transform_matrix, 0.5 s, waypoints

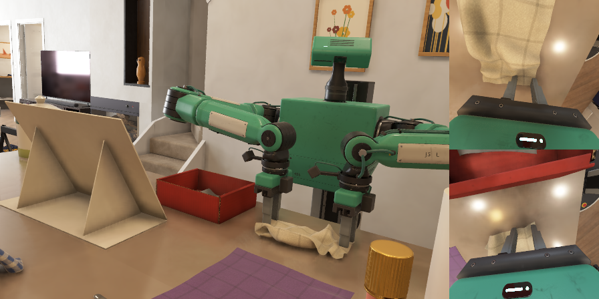R 517 25 933, 0 0 -100, -100 1 0, 30. L 512 218 934, 1 0 -100, -100 2 -1, 30. Base. Camera 1329 427 1286, -81 -55 -20, -57 82 6
right matrix: -0.008 -1.000 0.001 0.517 -1.000 0.008 0.000 0.025 0.000 -0.001 -1.000 0.933; gripper: 0.030
left matrix: -0.017 -1.000 0.010 0.512 -1.000 0.017 0.004 0.218 -0.004 -0.009 -1.000 0.934; gripper: 0.030
base: 0.000 0.000 0.000

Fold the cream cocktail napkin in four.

right matrix: -0.008 -1.000 0.001 0.518 -1.000 0.008 0.001 0.025 -0.001 -0.001 -1.000 0.929; gripper: 0.025
left matrix: -0.017 -1.000 0.006 0.514 -1.000 0.017 0.007 0.218 -0.007 -0.006 -1.000 0.929; gripper: 0.026
